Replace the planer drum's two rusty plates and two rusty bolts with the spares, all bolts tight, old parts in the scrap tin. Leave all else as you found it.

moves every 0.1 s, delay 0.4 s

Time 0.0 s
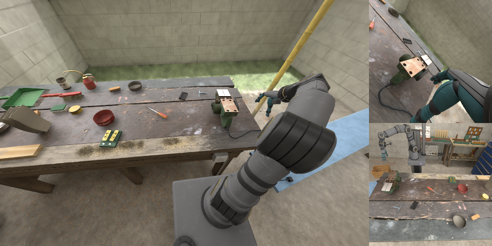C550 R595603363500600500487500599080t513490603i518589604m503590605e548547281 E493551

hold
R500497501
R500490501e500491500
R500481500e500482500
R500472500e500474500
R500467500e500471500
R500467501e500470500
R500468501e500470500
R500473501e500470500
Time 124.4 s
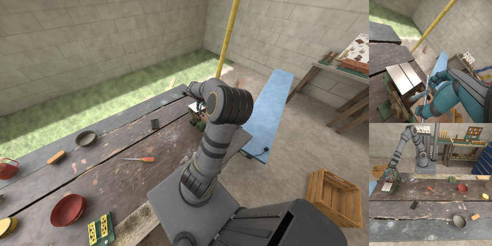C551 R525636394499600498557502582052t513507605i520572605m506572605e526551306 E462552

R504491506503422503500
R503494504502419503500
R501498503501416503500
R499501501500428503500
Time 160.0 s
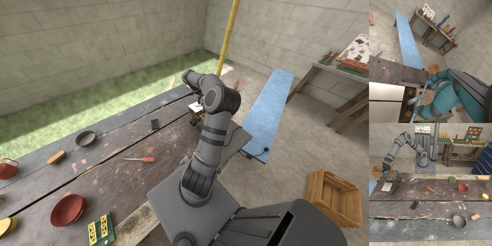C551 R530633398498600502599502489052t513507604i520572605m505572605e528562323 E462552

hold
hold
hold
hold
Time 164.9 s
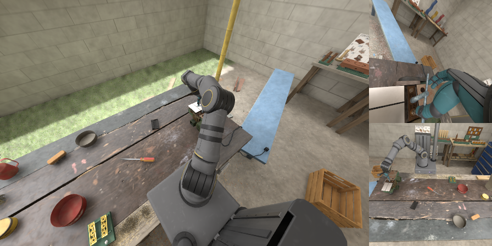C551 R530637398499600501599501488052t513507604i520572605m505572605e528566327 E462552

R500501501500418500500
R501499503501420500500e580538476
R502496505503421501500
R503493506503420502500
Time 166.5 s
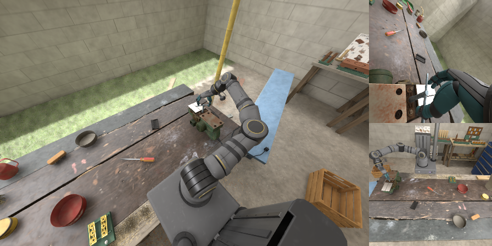C551 R530637399500600500403500523052t513507604i520572605m505572605e564597319 E462552

R501498500500550499500e517475460
R502495499500571499500
R501493498501580501500
R499492497501583502500
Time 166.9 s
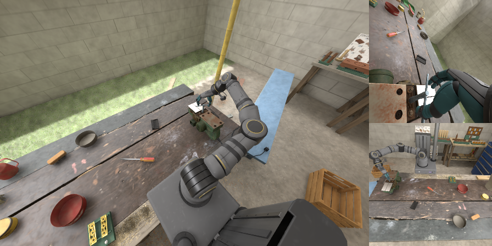C551 R530637399499600500402499522052t513507604i520572605m505572605e564597319 E462552

R498493496501584502500e432398475
R498494496501584501500e406404492
R499494496502585500500e400428506
R500492498503585500500e416457517
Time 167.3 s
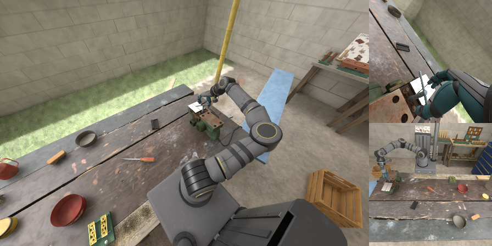C551 R531635400502600499431502572052t513507604i520572605m505572605e567586307 E462552

R501491500504586499500e441484528
R501492501504586498500e464505540
R499494501503586497500e477520551
R498497500501586497500e482532558
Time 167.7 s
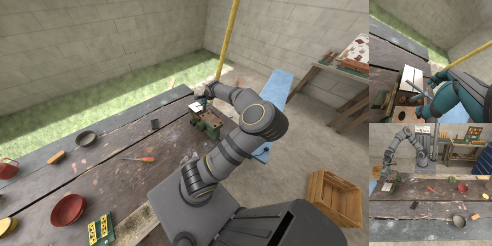C551 R530635398500600496510504599052t513507604i520572605m505572605e546558303 E462552

R496499499500586497500
R495502499499586498500
R495505499498582499500e482556557
R495511498498561499500
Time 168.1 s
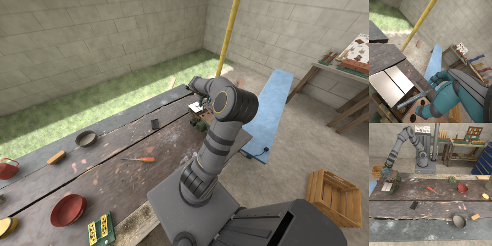C551 R531633398498600500584502555052t513507604i520572605m505572605e531555312 E462552

R496515498498532499500
R499513498498491499500
R500508499499457499500e509474477
R502503499500433500500e515457459
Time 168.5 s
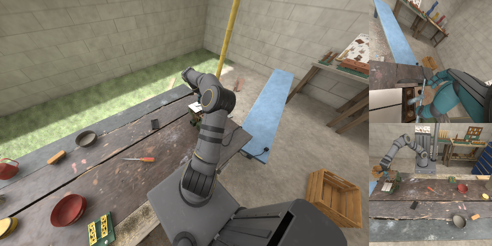C551 R530633398499600502595502469052t513507604i520572605m505572605e526568329 E462552

R502500499500421500500
R501499499500416499500
R501499499500415499500e514461441
R500500499500415499500
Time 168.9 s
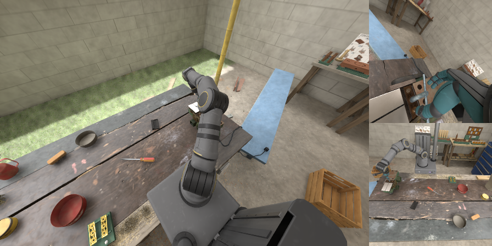C551 R530637398500600500590500457052t513507604i520572605m505572605e525572333 E462552

R500500499499415499500e523482451
R500501500500416499500
R500500502500417500500e565521470
R501498504502418501500
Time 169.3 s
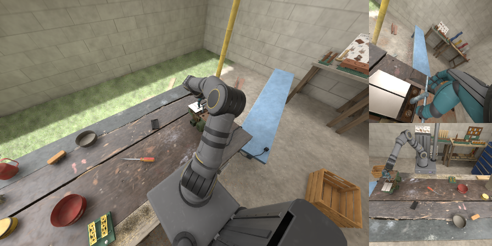C551 R531637398499600501593500538052t513507604i520572605m505572605e530558317 E462552

R502495506503419501500
R504492506503419502500
R503493505503417502500
R502497503501416503500e529591539
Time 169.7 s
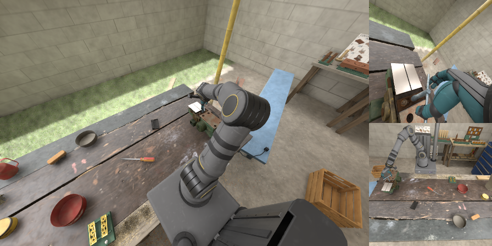C551 R530638398500600497530503595052t513507604i520572605m505572605e539555305 E462552

R499500502500416503500
R498502500500434504500
hold
R499501499499499502500
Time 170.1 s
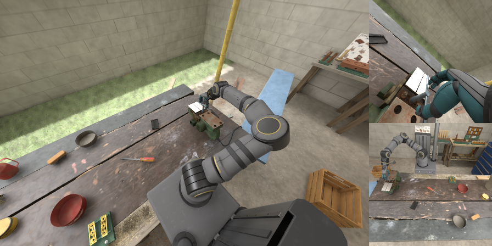C551 R530636399503600499448503586052t513507604i520572605m505572605e565578304 E462552

R500499499499536501500e512484471
R501496499499564500500
R501494498500577500500e500438449
R500492497501583501500
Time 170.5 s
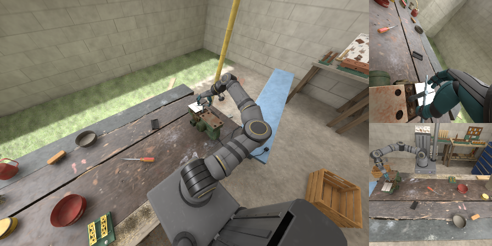C551 R530636399501600501404500529052t513507604i520572605m505572605e565596317 E462552

R499493496501584501500
R498495496501585502500
R499495496502585501500e399421503
R500493498503585500500e411451515
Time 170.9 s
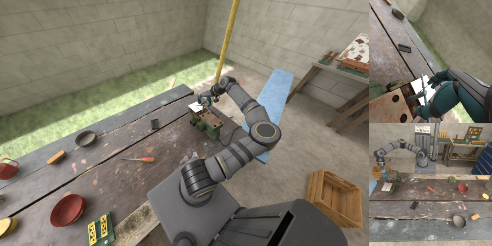C551 R531635400502600499427502569052t513507604i520572605m505572605e568587308 E462552

R501490499504586499500e437480525
R501491501504586498500e460501537
R500493501503587497500e475518548
R498496500502586497500e482530557
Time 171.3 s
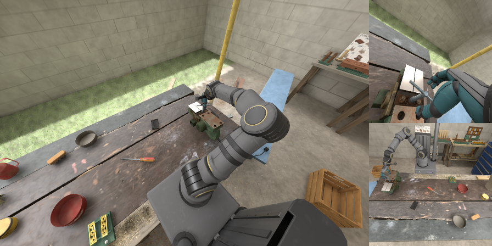C551 R530635398500600496506504600052t513507604i520572605m505572605e547559303 E462552

R496498499500586498500e483540561
R495501499499586498500e482549561
R495504499498584499500e481556559
R495510499498566498500
